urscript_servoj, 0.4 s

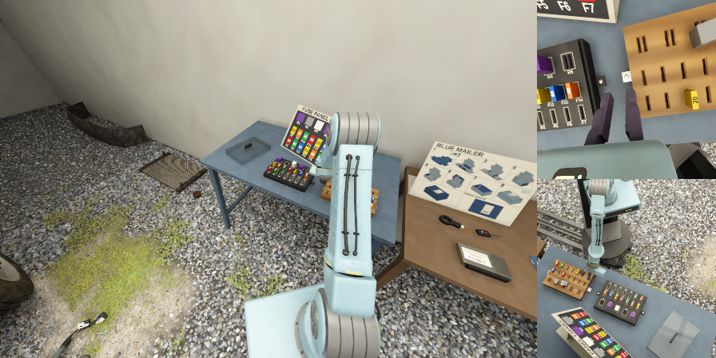R joints 17 42 -5 106 -94 10 -71, 615 -249 97, 43 -37 -82, -66 -75 0, 19. Torso joints 540. Base. Head -12 43. Camera 22 169 713, 72 -15 -68, -20 -98 0
servoj([0.3003, 0.7322, -0.0822, 1.8487, -1.6484, 0.1778, -1.2454])
rq_move(189)
set_torso([0.540])
set_base([0.000, 0.000, 0.0000])
set_head([-0.2008, 0.7491])

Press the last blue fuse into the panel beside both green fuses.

servoj([0.6230, 0.7056, 0.0900, 1.9151, -2.1045, 0.1883, -1.0134])
set_base([0.000, 0.000, -0.0003])
set_head([-0.1979, 0.7489])
